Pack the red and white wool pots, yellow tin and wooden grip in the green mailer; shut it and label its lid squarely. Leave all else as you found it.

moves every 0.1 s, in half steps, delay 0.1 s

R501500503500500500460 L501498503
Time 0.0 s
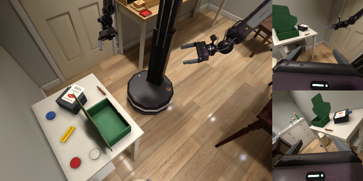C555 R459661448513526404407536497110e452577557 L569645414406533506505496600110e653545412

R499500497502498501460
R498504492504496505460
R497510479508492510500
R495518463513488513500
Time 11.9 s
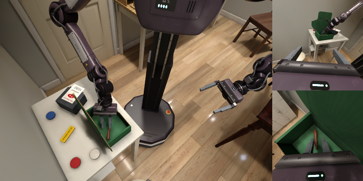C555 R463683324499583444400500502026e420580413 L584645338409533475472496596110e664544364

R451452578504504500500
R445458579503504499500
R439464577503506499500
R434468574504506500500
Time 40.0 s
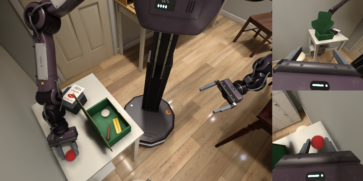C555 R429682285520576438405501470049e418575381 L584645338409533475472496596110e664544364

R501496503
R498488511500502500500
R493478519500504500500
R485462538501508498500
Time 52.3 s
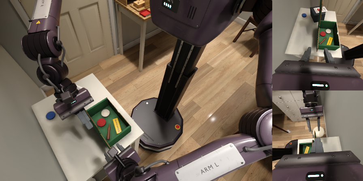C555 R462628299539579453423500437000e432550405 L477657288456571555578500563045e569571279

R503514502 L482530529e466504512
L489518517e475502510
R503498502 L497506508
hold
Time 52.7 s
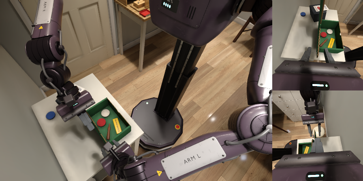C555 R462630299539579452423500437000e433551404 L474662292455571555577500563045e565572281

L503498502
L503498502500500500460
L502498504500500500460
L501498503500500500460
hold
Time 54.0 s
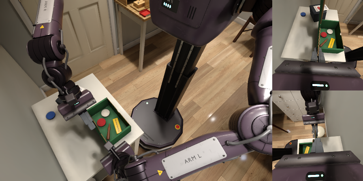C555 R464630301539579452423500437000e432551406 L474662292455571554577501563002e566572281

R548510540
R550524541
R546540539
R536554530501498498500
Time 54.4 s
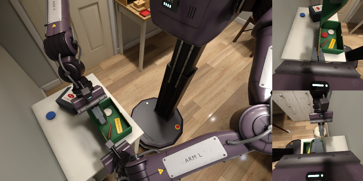C555 R473635308538579451422499437000e432555411 L474662293455571555578502562002e567572280

R522564521
R505568508
R490564496
R487550491
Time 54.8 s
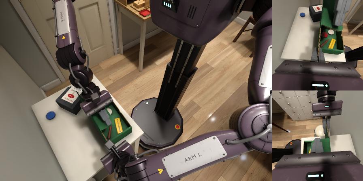C555 R474647309539578451423499437000e434561410 L474662293455571555578502563002e566572281

R490534494
R498508499
R506486509
R505456518
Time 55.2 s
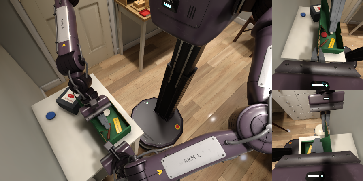C555 R473650308540579452423500436000e435561409 L474662292455571554577500564002e566572281

R495434523
R469426526
R447430530498500499540
R431452541498500499540
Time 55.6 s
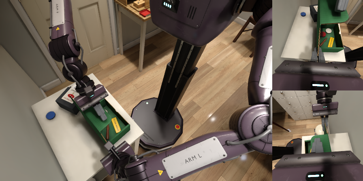C555 R467635314539578452422500437000e431553418 L474662292455571554577500564002e566572281

R425476554498500499540
R425492561497500498540
R426500564496498495540
R428504565496498495500
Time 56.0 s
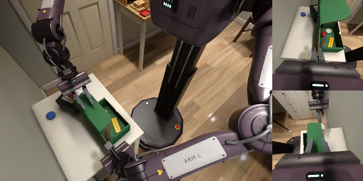C555 R450632327541576450423500436041e431549432 L474662292455571554577500563002e566572281

R429506564497500498500
R430512562497500498500e504488527
R434518560497500498500
R445536546497500498500
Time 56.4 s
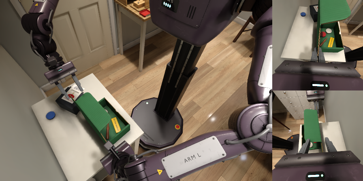C555 R433635341542574448423499436052e433547440 L474662292455571554577500564002e566572281

R462558533498500496500
R480568516497500498500
R496572502497500498500
R508572495
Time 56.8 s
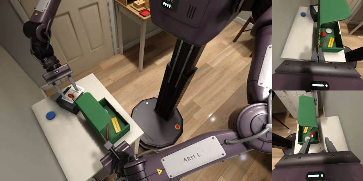C555 R427650345545571446423500436052e433553436 L474662292455571554577500563002e566572281

R512566493498502499500
R510548492
R508530495
R504512498
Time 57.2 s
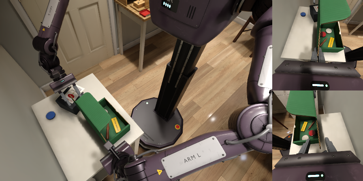C555 R429661344545570445423500437052e434560430 L474662292455571554577500563002e566572281

R503502502
hold
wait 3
R503496499 L506498502
R504496498 L506496502
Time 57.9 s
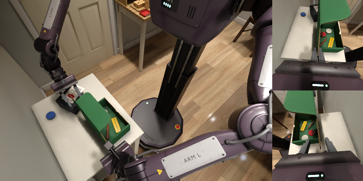C555 R429662344545571445423500437052e434560430 L474662292455571554577500563002e566572281

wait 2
L504498500
hold
R502498501500500500460
R502498501500500500460
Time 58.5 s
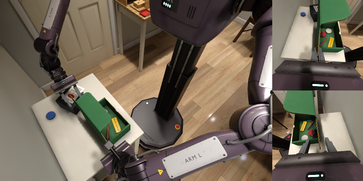C555 R429662343545571445423500437052e434560430 L474662292455571554577500563002e566572280

R504498500500500500460
R504498500
hold
R502498501499500502461
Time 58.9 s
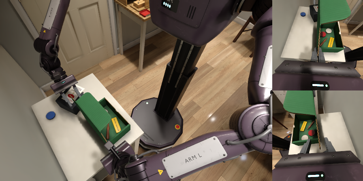C555 R429662343545571445423500437032e434560430 L474662292455571554577500563002e566572280

hold
R504498500500500500500
hold
hold
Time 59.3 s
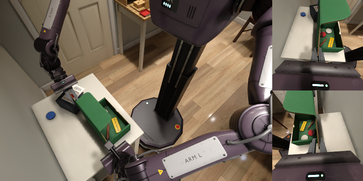C555 R429662344545571445423500437003e434560430 L474662292455571554577500563002e566572280

R504498500500502500500 L503498502502498501500
R506498502500506500500 L505498503502494501500
R510498504500514500500 L507498507500486500500
R515498507500522500500 L508498510500478500500
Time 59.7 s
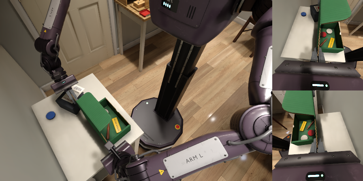C555 R429662344543571443420500440002e434560433 L474662292453571553575500566002e570573280

R520498510500528500500 L511498512502472501500
R520498510500534500500 L511498512502466501500
R519498507500536500500 L509498513502464501500
R518498505500536500500 L507498512501464503500
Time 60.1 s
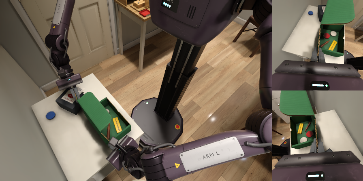C555 R432662346529571435409500459002e437560444 L476662294443571541558500582002e584578280

R515498502500536500500 L504498512501466503500
R516498501500536500500 L504498512502466501500
R516498501500534500500 L503498514500464500500
R516500501500534500500 L505498515499464502500
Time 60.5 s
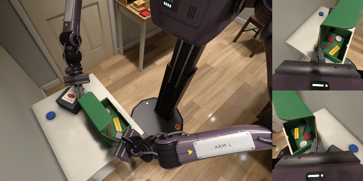C555 R435662347509571430401500487002e440560451 L477662296434571523533500594002e594581283

R515500498500536500500 L505498515499466502500
R515500498500536500500 L503500514502466501500
R517500496500534500500 L499500513501466503500
R515500495500534500500 L499500513499466502500
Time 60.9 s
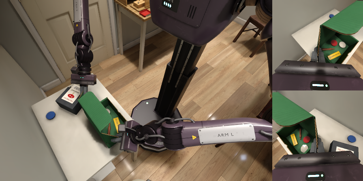C555 R438661347490570430401500514002e441562452 L478661299430571504506500600002e598585287

R517500496500534500500 L500498514499466502500
R517500496499532502500 L500500514501466503500
R515502495499532502500e502528478 L498500515500466504500
R516502494496534502500 L498502515497466505500
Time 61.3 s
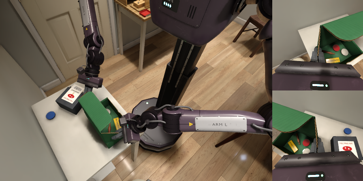C555 R441662346471570435409499540002e442567450 L478661302431570484478500598002e598591293

R516502494495534504500 L498502515496466507500
R516502494495534504500 L499502516497466508500
R516502494495532504500 L499502516497468508500
R518504495492532505500 L498504515496468510500
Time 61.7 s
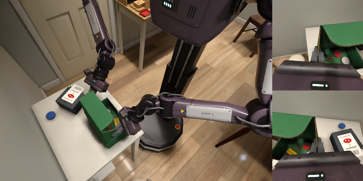C555 R443662345452567443423499564002e445577444 L477662305435567464452501588002e593597299

R518506495490530508500 L499506516494470513500
R518510497485526512500 L502508515489474517500
R518514502482518517500 L506512516484484521500
R517516506480506523500 L510514514480494528500
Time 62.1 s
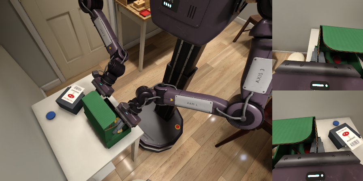C555 R446664345435558450440501580002e453590433 L478664308439558446434499575002e583603307

R518518509478500527500e553550477 L514516511477500528500
R516518508477500528500e564552489 L512518510476500527500
R515518507477500528500e577552499 L511518509476500527500
R513520506477498528500e590550508 L509518508476500527500
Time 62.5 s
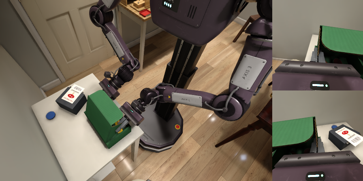C555 R449667347425534444441503581002e467601430 L480668310430534438433498574002e579607317

R513520506480498528500e600546507 L509518508477500528500e478522583
R510518506482500524500e600538495 L509518508479500525500e473518594
R510516506485500519500e586528484 L509514508484500518500
R508512503491500513500e560518481 L506510506488500511500
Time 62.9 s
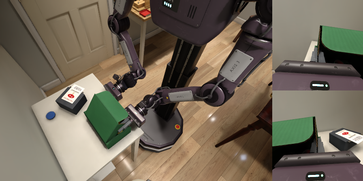C555 R451671348421509440440504580002e488610430 L482672312425509434434497575002e574610335

R506508502496500507500e535510487 L502506504493500507500
hold
hold
hold
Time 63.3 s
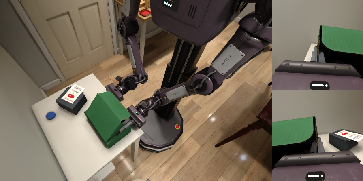C555 R452673349420503440440504580002e492611428 L482673312425503434434497575002e571610340

R503500499 L502496501500500500523
hold
hold
L500498500
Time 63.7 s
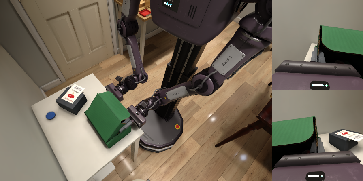C555 R452673349420503440440504580002e492611428 L482673312425504434434497575002e571610340

hold
hold
hold
hold
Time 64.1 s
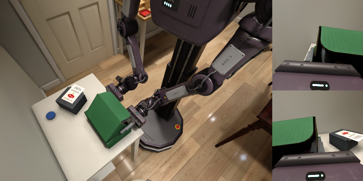C555 R452673349421504439440503580002e492611428 L482673312425504434434497575025e571610340

L508498505
L517498514
L536498530
L555498547e545508519
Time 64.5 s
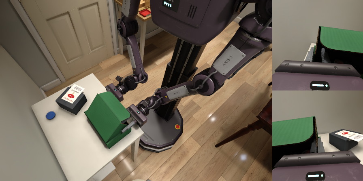C555 R452673349421504439439503580002e492611428 L486673316425504434434497575025e574611340

L563492550501504498500e571508505
L565480536504510498500e590504463
L558470520508516495500e598494432
L543462496510522492500e596476405
